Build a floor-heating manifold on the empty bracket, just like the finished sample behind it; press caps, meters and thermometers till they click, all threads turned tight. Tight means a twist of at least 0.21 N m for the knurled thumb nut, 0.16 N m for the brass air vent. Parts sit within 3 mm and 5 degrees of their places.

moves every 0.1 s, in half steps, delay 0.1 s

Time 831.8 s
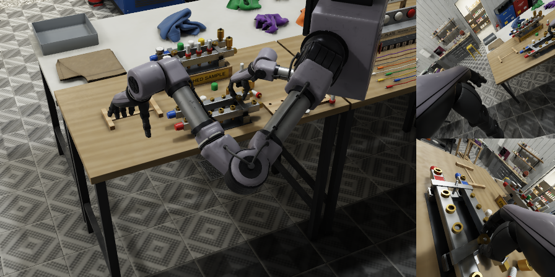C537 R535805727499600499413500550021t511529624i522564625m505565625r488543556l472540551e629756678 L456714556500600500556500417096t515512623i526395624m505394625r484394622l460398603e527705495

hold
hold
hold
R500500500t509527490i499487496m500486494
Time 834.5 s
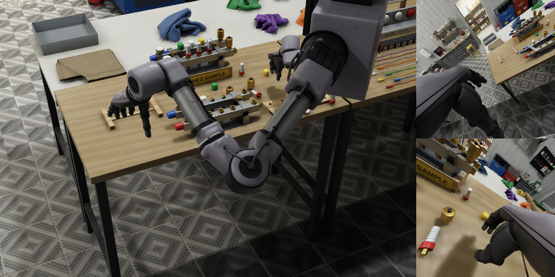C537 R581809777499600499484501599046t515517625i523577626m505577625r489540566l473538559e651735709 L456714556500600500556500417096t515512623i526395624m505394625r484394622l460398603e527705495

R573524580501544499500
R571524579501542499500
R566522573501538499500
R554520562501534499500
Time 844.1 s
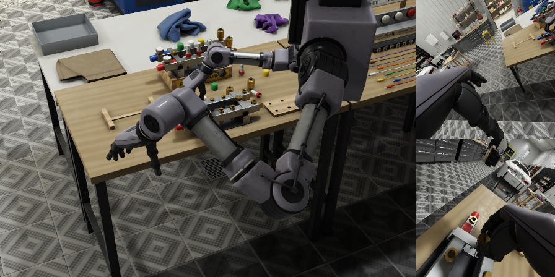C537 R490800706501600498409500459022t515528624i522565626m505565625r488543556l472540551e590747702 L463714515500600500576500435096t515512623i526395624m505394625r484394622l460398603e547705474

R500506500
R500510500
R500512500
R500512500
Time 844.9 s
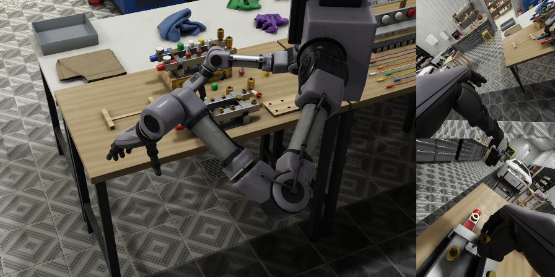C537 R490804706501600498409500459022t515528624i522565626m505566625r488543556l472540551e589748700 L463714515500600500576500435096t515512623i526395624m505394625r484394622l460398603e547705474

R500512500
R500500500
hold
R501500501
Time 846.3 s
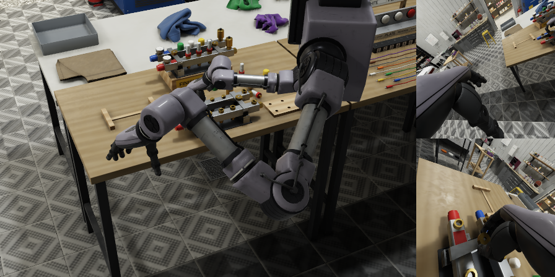C537 R490805706499600497411500546022t514528624i522565625m505566625r488543556l472540551e592756677 L463714515500600500576500435096t515512623i526395624m505394625r484394622l460398603e547705474

R500500500503612497500
R501500501503612497500t502518494i499489496m500491497
R501500501501610499500
R501500501501610499500
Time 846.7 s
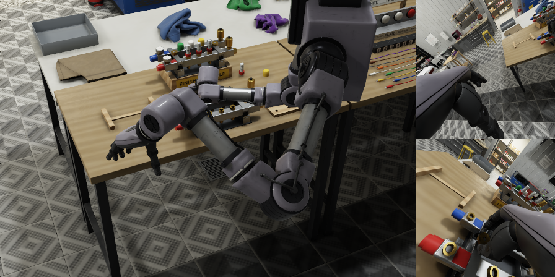C537 R490805706498600499472501596022t515528624i522565625m505565625r488543556l472540551e577758662 L463714515500600500576500435096t515512623i526395624m505394625r484394622l460398603e547705474

R501500501500610497500t502514496i499492498m500494498
R501500501499610496500t501505499i500498500m500498500
R501498501500596497500t500501500i500501500m500501500
R501498499500522497500t499500500i500501500
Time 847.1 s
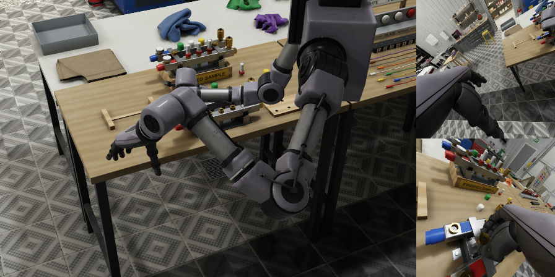C537 R490805707499600500549501587023t515527624i522565625m505565625r488543556l472540551e557752662 L463714515500600500576500435096t515512623i526395624m505394625r484394622l460398603e547705474

R501500499499444499500t501500500i500501500m500501500
R503502497499404499500i500501500m500501500
R500502500500396500500t500498500i500503500m500503500
R499500501501394501500t500495500i501506500m500506500r500499503l500499502
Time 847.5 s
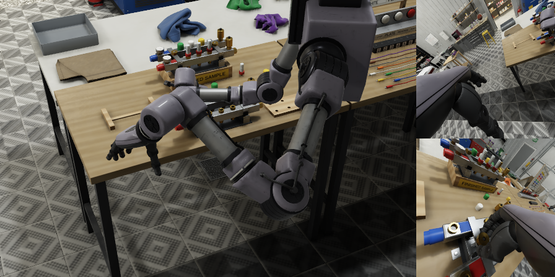C537 R490805706500600500533500595027t515525624i522567625m505567625r488543556l472540551e561754661 L463714515500600500576500435096t515512623i526395624m505394625r484394622l460398603e547705474

R500498500501394501500r500498506l500499504
R501498499500394503500t500497500i500503500r500497507l501498505
R500498500500394503500r500499506l500499505
R500498500500394503500r500500504l500499504
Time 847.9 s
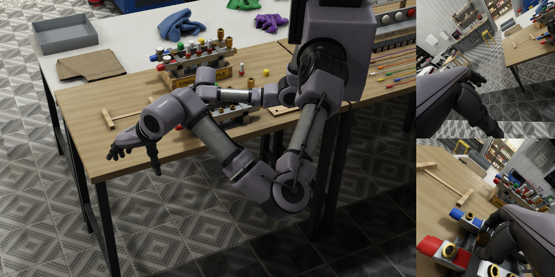C537 R490805706501600500458501591037t515521624i523573625m505573625r489540561l473538555e580758663 L463714515500600500576500435096t515512623i526395624m505394625r484394622l460398603e547705474

R500496500499394501500
R500496500499394501500
R500496500499396504500r500500501
R499496499497394503500
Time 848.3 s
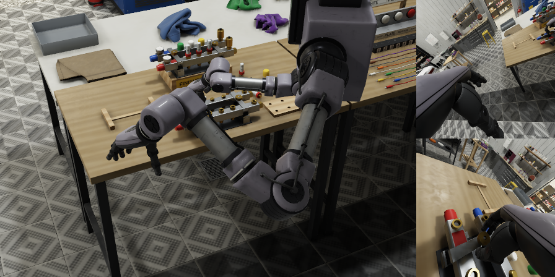C537 R491805706502600500407502537037t515521624i523573625m505573625r489540565l473537559e591756678 L463714515500600500576500435096t515512623i526395624m505394625r484394622l460398603e547705474

R500496500499392501500
R499496501497396503500
R499496501497394503500t500502500i500499500m500498500
R499496501499396501500t500505500i500495500m500495500
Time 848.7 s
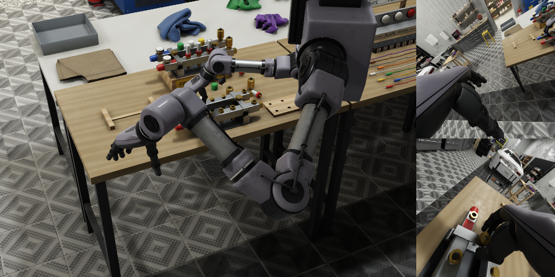C537 R491805706501600501407502463037t515521624i523573625m505573625r489540566l473537559e590749698 L463714515500600500576500435096t515512623i526395624m505394625r484394622l460398603e547705474

R497496500497396500500
R497496500497394500500t500504500i500495500m500495500
R497496500497402500500t500504500i500495500m500500499
R499496499497436500500t500504500m500501500
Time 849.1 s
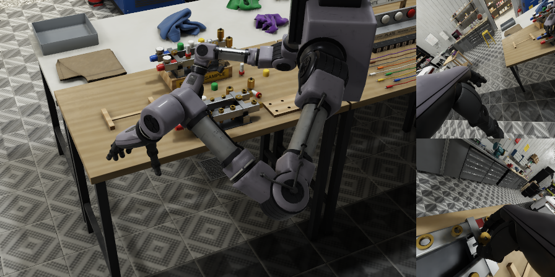C537 R491805707500600501457501410028t515526624i522568625m505568625r489540566l473537559e573745703 L463714515500600500576500435096t515512623i526395624m505394625r484394622l460398603e547705474

Rt500500499i500499500m500499500
R500500500500494500500t501508498i500497499m500495499r500500499
R499500499t501515496i500494498m500491497r500500497l500500498
Rt501519494i499491497m500490496
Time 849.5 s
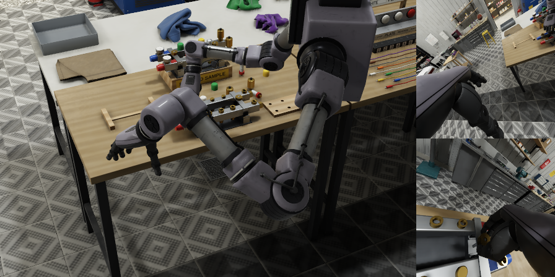C537 R491805707500600500484500401026t515527624i522566626m505568625r489540566l473537559e564743701 L463714515500600500576500435096t515512623i526395624m505394625r484394622l460398603e547705474

Rt501515496i500493498m500493498r500500497l500500497
Rt501512497i500495499r500500497
Rl500500498
Rr500500497l500500498
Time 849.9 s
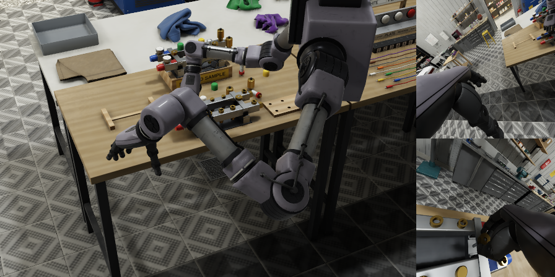C537 R491805707500600500484500401022t515528624i522565625m505566625r489540562l473537556e564743701 L463714515500600500576500435096t515512623i526395624m505394625r484394622l460398603e547705474

R497500497l500500498
Rr500501497l500501498
Rt501514496i500494498l500501498
R499498499t501516495i500493498m500493497r500501498
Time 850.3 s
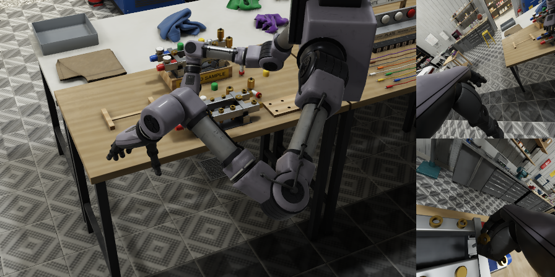C537 R491805706500600500485500401023t515528624i522565625m505566625r488541558l473538553e563743700 L463714515500600500576500435096t515512623i526395624m505394625r484394622l460398603e547705474

R499500499500522500500t501519494i499492498m500491497r500501498l500501499
R499500499500562500500r500501499l500501499
R499500499500592500500t501516496i500494499m500493498r500501499
R499500499500604503500t501513497i500495499m500495499l500501499
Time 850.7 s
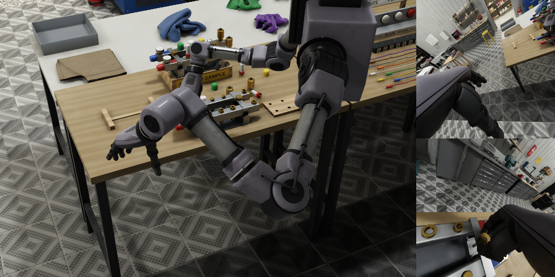C537 R491805706501600500457501410022t515528624i522565625m505566625r488542556l472539552e569744702 L463714515500600500576500435096t515512623i526395624m505394625r484394622l460398603e547705474

R499500499500604503500t501515496i500494498m500493498
R499500499500602503500t501517495i500493498m500492497
R497500500501602501500t502519494i499492497m500491496
R497500500501606501500
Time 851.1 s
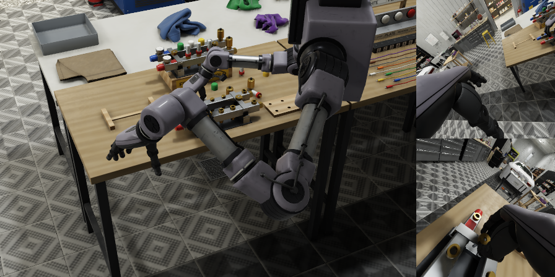C537 R490805706501600499407500464022t514528624i522565625m505566625r488543556l472540551e589748700 L463714515500600500576500435096t515512623i526395624m505394625r484394622l460398603e547705474

R497500500501604501500
R499500501503604500500
R499500501503604500500
R499500501501604499500
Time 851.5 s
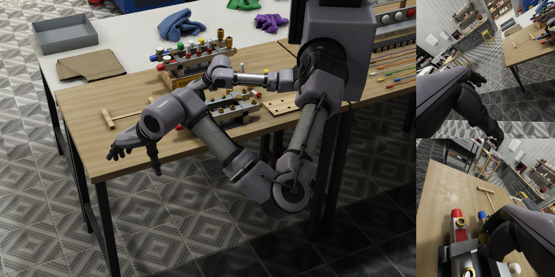C537 R490805706500600499408500538022t514529624i522565625m505566625r488543556l472540551e592755681 L463714515500600500576500435096t515512623i526395624m505394625r484394622l460398603e547705474

R500500503503602497500
R500500503503604497500
R501500501503606497500
R501500501503604497500
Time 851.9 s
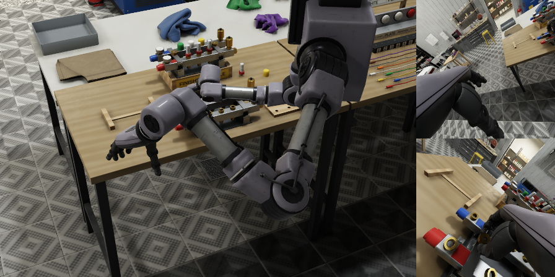C537 R490805706499600499458501591022t515529624i522565625m505566625r488543556l472540551e582758665 L463714515500600500576500435096t515512623i526395624m505394625r484394622l460398603e547705474

R501500501501606499500
R501500501501604499500
R501500501500602497500t501509498i500496499m500495499
R503500500500602497500t499500500i500500501m500500501
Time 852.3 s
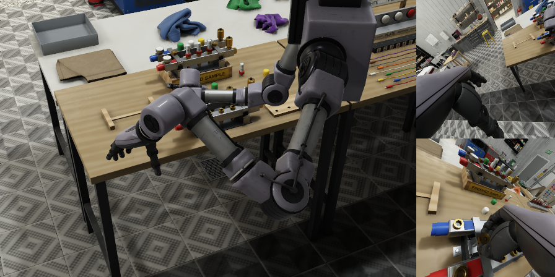C537 R490805706499600500524500597022t515529624i522565625m505566625r488543556l472540551e563755660 L463714515500600500576500435096t515512623i526395624m505394625r484394622l460398603e547705474

R503498500t500499500i500501500m500501500
R501500499499478499500
R503502497499418499500t501500500i500500499m500501499
R503502497500398500500t500499500i500501500
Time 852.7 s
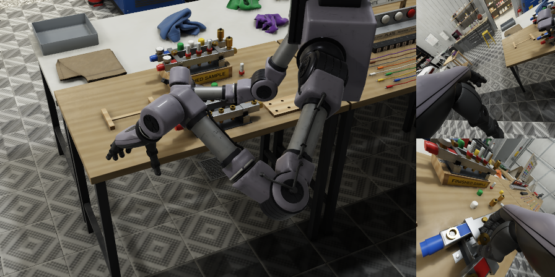C537 R490805706500600499549500587026t515526624i522567625m505568625r488543556l472540551e554751662 L463714515500600500576500435096t515512623i526395624m505394625r484394622l460398603e547705474

R500500500501394501500t500495500i500505500m500505500r500500501
R500498500501392501500i501505500r500498505l500499504
R500498500500392503500t500496500r500497506
R500498500500396503500i500501500r500498507l500499505
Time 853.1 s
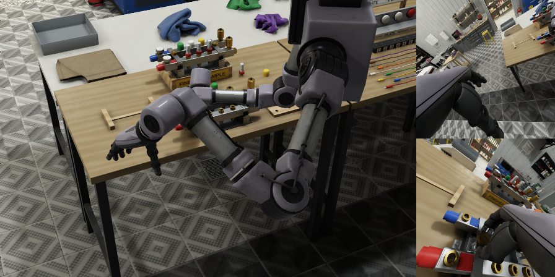C537 R490805706501600500476501597035t515522624i523572625m505572625r488541559l473539553e573757661 L463714515500600500576500435096t515512623i526395624m505394625r484394622l460398603e547705474

R500496500500396503500r500500505l500499504
R500496500500396503500r500500504l500499504
R499496501500394503500
R500498500500394503500
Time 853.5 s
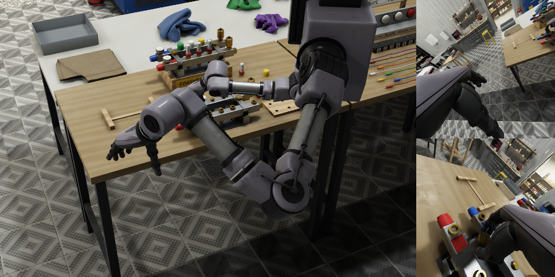C537 R490805706501600500416501554037t515521624i523573625m505573625r489540565l473538558e588757671 L463714515500600500576500435096t515512623i526395624m505394625r484394622l460398603e547705474

R500496500499394501500
R500496500497396503500
R499496501497392503500
R499496501499394501500
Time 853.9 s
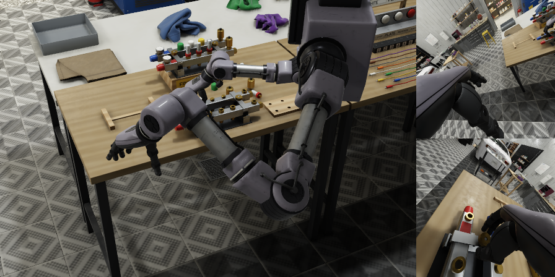C537 R491805706501600501402501481037t515521624i523573625m505573625r489540566l473538559e592752691 L463714515500600500576500435096t515512623i526395624m505394625r484394622l460398603e547705474

R497494500499396501500t500503500i500497500m500497500
R499496501497394500500t500505500i500496500m500495500
R499496501497394500500i500496500
R497496500497396500500t500504500i500496500m500495500
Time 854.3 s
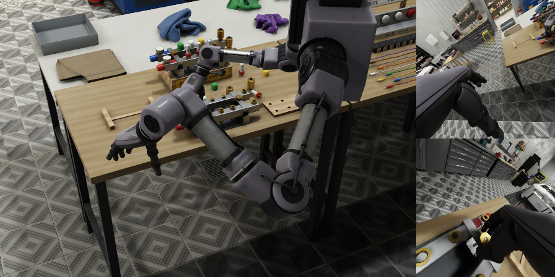C537 R491805706501600501442502419030t515525624i522570625m505569625r489540566l473538559e580746703 L463714515500600500576500435096t515512623i526395624m505394625r484394622l460398603e547705474

R499496499497418500500t500503500i500496500m500495500
R499496499499456501500t500501500i500496500m500500501
R499498499499488501500t500507499i500498500m500498499r500500499
R499500499t501514496i500496498m500494497r500500497l500500498
